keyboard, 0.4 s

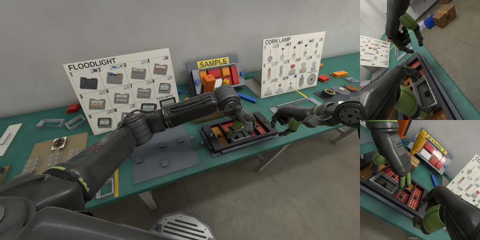R 375 419 327, -1 100 1, -28 -1 96, 13, tips 15 27 124, 15 66 125, 6 43 74, -10 40 66, -22 39 60. L 243 463 342, 0 100 -1, -96 0 -29, 75, tips 16 -3 125, 24 -93 126, 7 -92 125, -10 -43 56, -22 -42 51. Base. Head 12 48. Camera 506, 0 74 67, 100 0 0

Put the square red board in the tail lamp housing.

R> x1 L> f1 s1 i1 x15 thumb 0 2 -1 middle -1 -1 0
